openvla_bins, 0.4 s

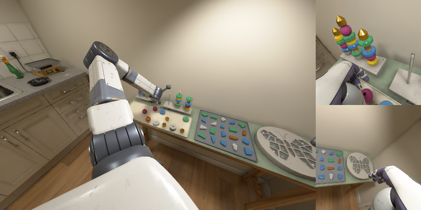R 365 54 225, 0 77 64, 89 -29 35, 96, tips 15 -12 123, 21 106 124, 4 106 125, -13 107 122, -28 104 102. L 4 -11 840, 28 62 73, 51 55 -66, 37, tips 15 -11 124, 15 -82 125, 6 -44 74, -10 -41 66, -22 -39 59. Base. Head 63 40. Camera 609, 0 -77 -64

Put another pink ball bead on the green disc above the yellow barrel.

128 128 128 128 128 128 255 128 128 128 128 128 128 128 128 128 128 128 128 128 128 128 111 134 134 128 127 126 97 128 128 128 128 128 128 128 128 128 128 128 128 128 128 128 128 128 128 128 128
